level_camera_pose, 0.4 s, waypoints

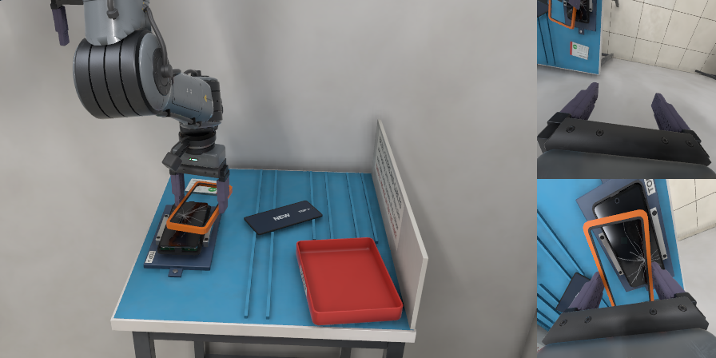R -125 588 954, 1 100 1, -97 0 25, 81. L -361 315 1139, 0 100 0, -100 0 4, 94. Base. Camera 655, 1 49 87, 100 -2 0
R469647488501600501403500525081 L410579535500600500400500504094 B500500500

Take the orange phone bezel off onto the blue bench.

R487649505500600500428500570073
